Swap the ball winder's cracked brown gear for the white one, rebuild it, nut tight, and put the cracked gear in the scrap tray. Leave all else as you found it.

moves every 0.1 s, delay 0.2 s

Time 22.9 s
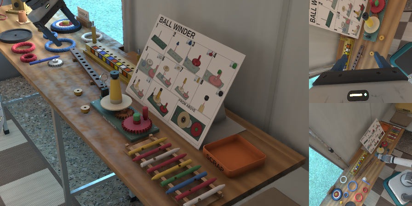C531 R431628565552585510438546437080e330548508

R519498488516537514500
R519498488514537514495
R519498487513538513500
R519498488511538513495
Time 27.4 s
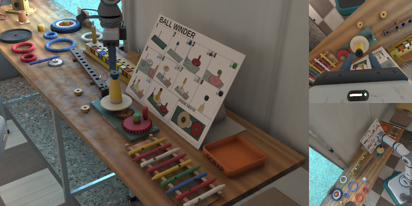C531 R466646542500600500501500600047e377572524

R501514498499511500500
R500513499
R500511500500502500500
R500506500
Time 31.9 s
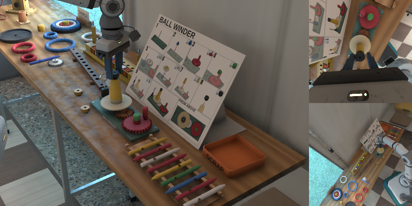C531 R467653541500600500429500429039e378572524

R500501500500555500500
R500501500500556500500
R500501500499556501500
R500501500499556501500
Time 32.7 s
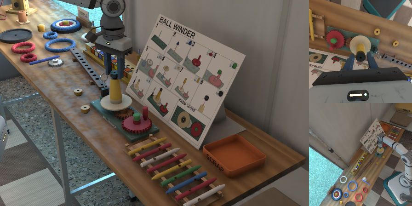C531 R467653541500600500435500576039e379572524

R500501500499556500500
R500501500500555500500
R500501500500555500500
R500501500499556500500
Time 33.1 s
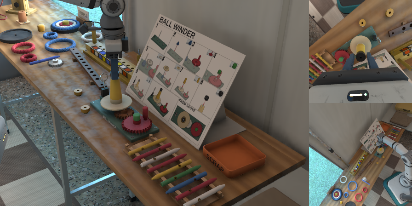C531 R467653541500600500511500599039e379572524

R500501500499556500500
R500501500499556500500
R499501500499556500500
R499501500499555500500
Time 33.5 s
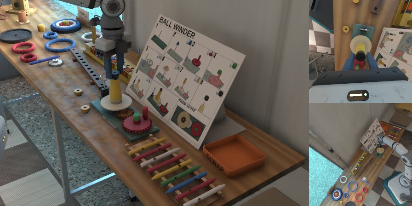C531 R467653541500600500580500559039e379572524

R500501500500555500500
R500501500500556500500
R500501500499556500500
R500501500499555500500
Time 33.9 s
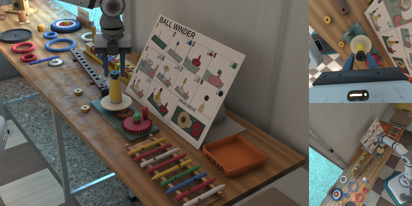C531 R467653541500600500598500482039e379572524

R500501500499555500500
R500501500499544500500
R500501500500522500500
hold
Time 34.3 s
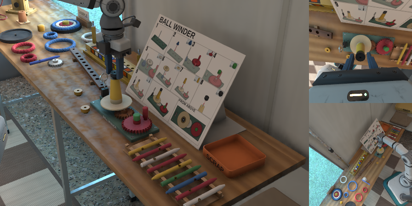C531 R467653541500600500555500416039e379572524

hold
R500501500500500500486
hold
hold
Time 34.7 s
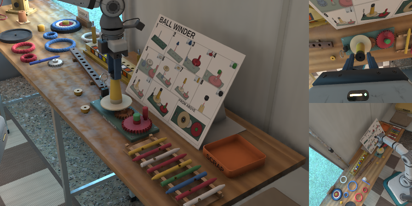C531 R467653541500600500545500411039e379572524

hold
R500501499500499500494
hold
R500501499500488500500
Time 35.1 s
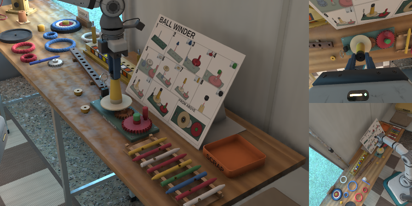C531 R467653541500600500546500411028e379572524

R500501499500466500500
R500501499500450500500
R500501499501445500500
R500500499501444500500
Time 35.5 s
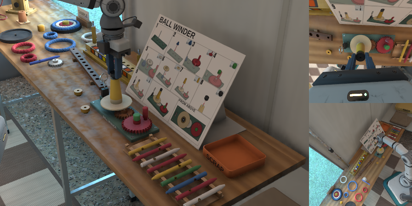C531 R467653541500600500578500437028e379572524

R500500499501443500500
R500500499501443500500
R499500499501444500500
R499500499501444500500
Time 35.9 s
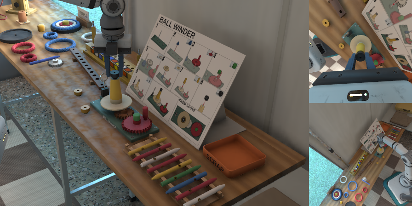C531 R467653541500600500599500515028e379572524

R499500499501444500500
R499500499501443500500
R499500499502443501500
R499500499502444501500
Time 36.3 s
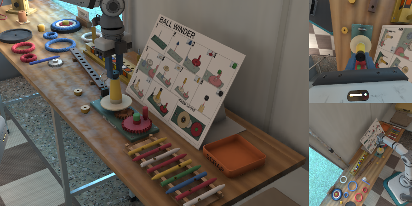C531 R467653541501600499557500582028e378572525

R499500499502444500500
R499500499502444500500
R499500499501443501500
R499500499501443501500
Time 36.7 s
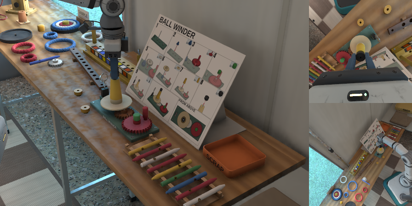C531 R467653541501600499478501598028e378572524

R499500499502444501500
R499500499502444501500
R499500499501444501500
R499500499501444501500
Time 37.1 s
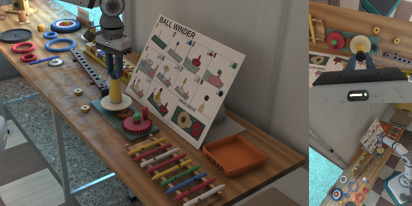C531 R467653541501600500414501550028e378572524

R499500499501443501500
R499500499501443501500
R499500499500444501500
R499500499500444501500
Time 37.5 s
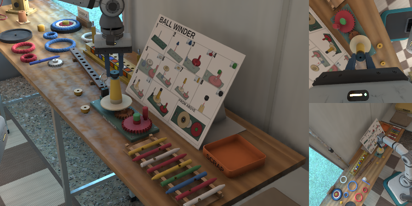C531 R467653541501600500404501471028e378572524

R500500499501443500500
R500500499501444500500
R500500499501444500500
R500500499501456500500
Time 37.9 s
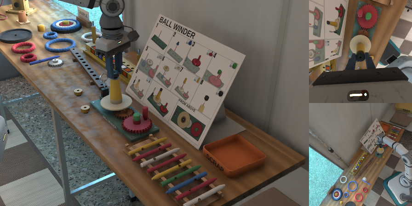C531 R467653541501600500456500410028e378572524

R500500499500478500500
hold
R500500499501499501500
hold
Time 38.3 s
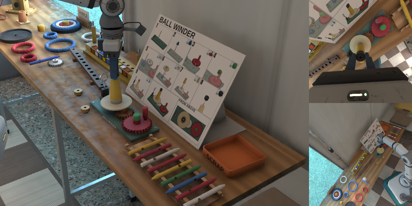C531 R467653541501600500495500400028e378572524

hold
R500501500500500500500
hold
hold
hold
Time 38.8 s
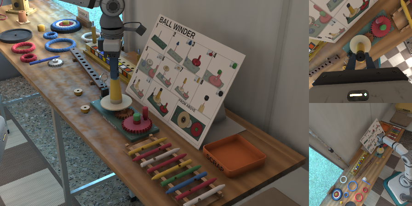C531 R467653541500600500495500400028e378572525

hold
hold
hold
hold
R500501500500500500511
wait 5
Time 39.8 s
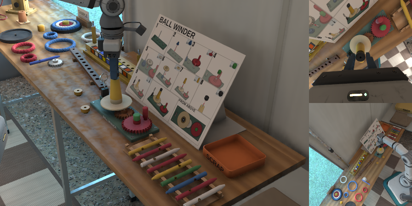C531 R467653541500600499495499400039e378572525

R500501500500505500500
R500500500500525500500
R500500499500545500500
R499500499500554500500
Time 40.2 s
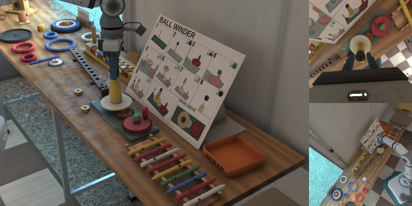C531 R467653541500600500480500402039e379572525

R499501500499556500500
R500501500499556500500
R500501500499556500500
R500501500500556500500
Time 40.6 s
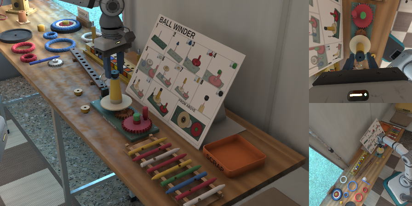C531 R467653541500600500415500447039e378572524

R500501500500555500500
R500501500499555501500
R500501500499556501500
R500501500499556500500
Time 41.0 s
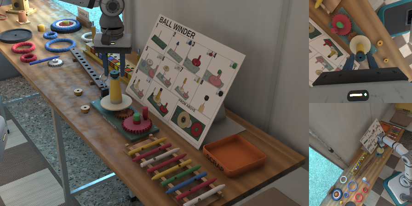C531 R467653541500600500403500526039e378572524

R500501499499556500500
R500501500499555500500
R500501500499555500500
R499501500500556500500
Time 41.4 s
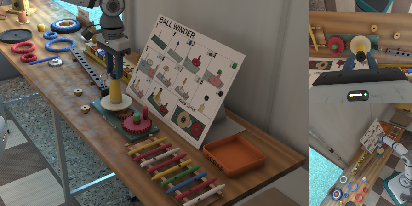C531 R467653541500600500453500588039e379572524

R499501500500556500500
R500501500499556500500
R500501500499555500500
R500501500499555500500
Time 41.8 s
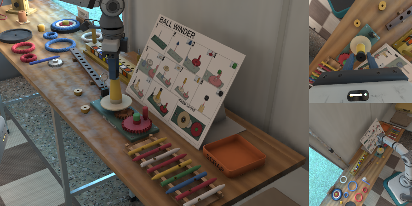C531 R467653541500600500533500594039e378572524

R500501500500556500500
R500501500500556500500
R500501500499556500500
R500500500499555500500
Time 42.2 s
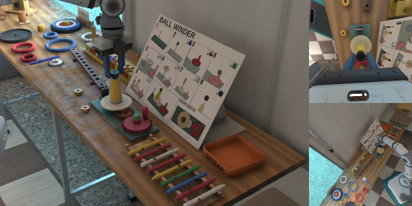C531 R467653541500600500592500540039e378572524

R500501500499555500500
R500501500499556500500
R500501500499556500500
R500501500500556500500
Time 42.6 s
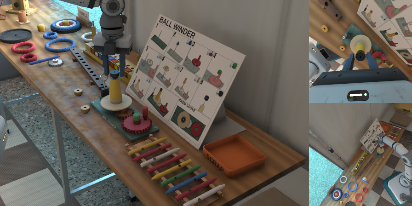C531 R467653541500600500592500460039e379572524

R500501500500550500500
R500501500500530500500
R500501500499511500500
hold
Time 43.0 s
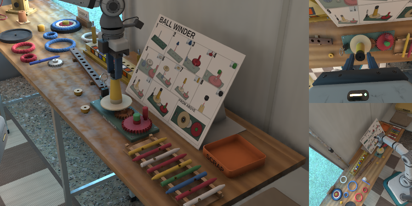C531 R467653541500600500547500412039e379572524

R500501500500500500486
hold
hold
hold
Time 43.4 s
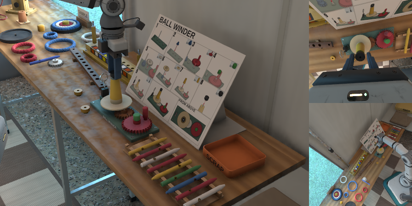C531 R467653541500600500545500411032e379572524

R500501499500499500493
hold
R500501499500495500500
R500501499500475500500
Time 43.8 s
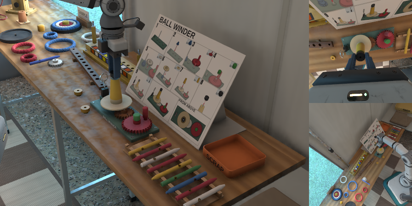C531 R467653541500600500546500411028e379572524

R500501499501455500500
R500501499501446500500
R500501499501444500500
R500501499501444500500
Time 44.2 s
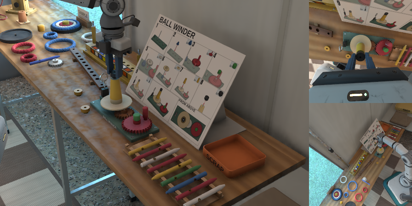C531 R467653541500600500585500447028e379572524

R500501499501444500500
R499501499502443501500
R499501499502443501500
R499501499501444501500
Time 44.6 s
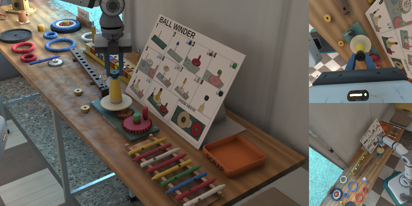C531 R467653541501600499596499527028e378572524

R499501499501444501500
R499501499501443501500
R499501499501443501500
R499501499501444500500
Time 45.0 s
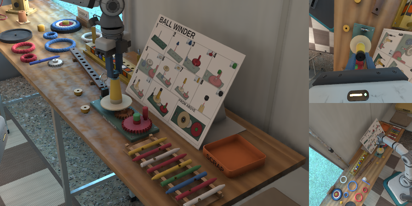C531 R467653541501600500546500589028e378572524

R499501499501444500500
R499501499501444501500
R499501499501443501500
R499500499501443500500
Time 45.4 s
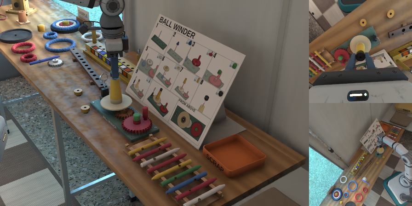C531 R467653541501600500467500594028e378572524

R499500499501444500500
R499500499501444501500
R499500499501443501500
R499500499501443501500
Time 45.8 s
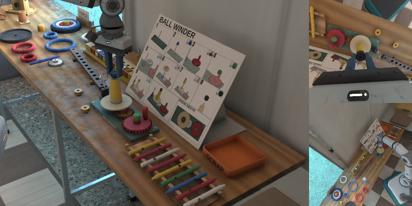C531 R467653541501600499408501540028e378572525

R499500499501444501500
R499500499501444502500
R499500499501444502500
R499500499501443501500
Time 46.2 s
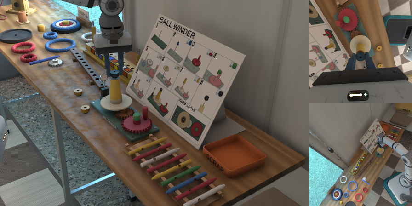C531 R467653541501600499409501459028e378572524

R500500499501443501500
R500500499501444501500
R500500499500449501500
R500500499500469501500
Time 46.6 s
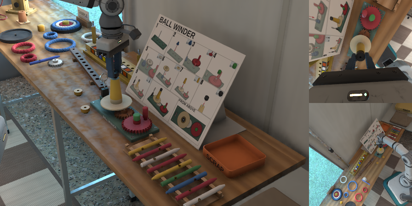C531 R467653541501600500468501405028e378572524

R500500499500488500500
hold
hold
R500500499500500500511
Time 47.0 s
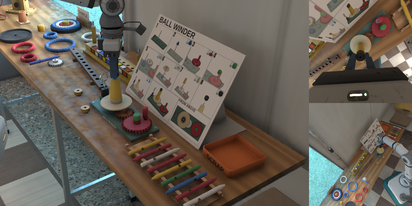C531 R467653541501600500495500400028e378572524

hold
hold
hold
R500501500500505500500
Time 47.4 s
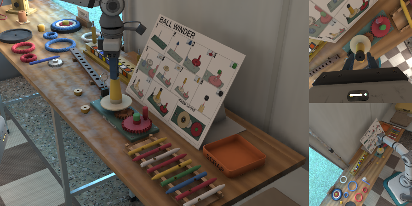C531 R467652541501600500495500400039e378572524

R500502500499525501500
R500502500499545501500
R500502500499554500500
R499501500499556500500
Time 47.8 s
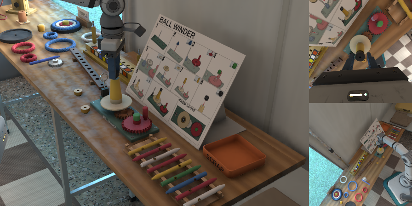C531 R467653541500600500462500408039e379572524

R499501500499556500500
R500501500499556500500
R500501500499555500500
R500501500499555500500
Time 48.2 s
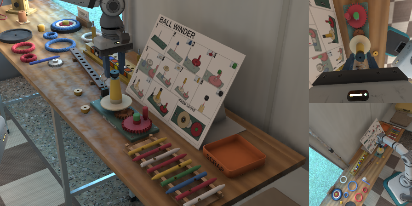C531 R467653541500600500406500466039e378572524

R500501500499556500500
R500500500500556500500
R500500500500556500500
R500501500499556500500
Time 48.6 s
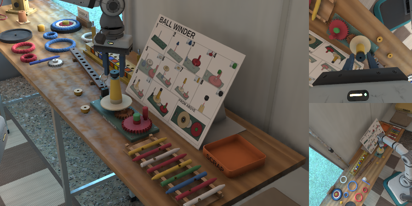C531 R467653541500600500411500545039e378572524

R500501500499555500500
R500501500499555500500
R499501500499556500500
R500501500500556500500
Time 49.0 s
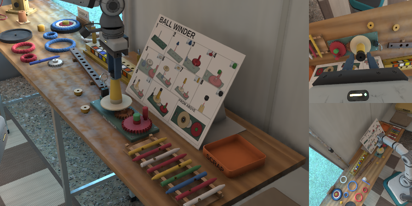C531 R467653541500600500472500596039e378572524

R500501500500555500500
R500501500500555501500
R500501500499556501500
R500501500499556500500
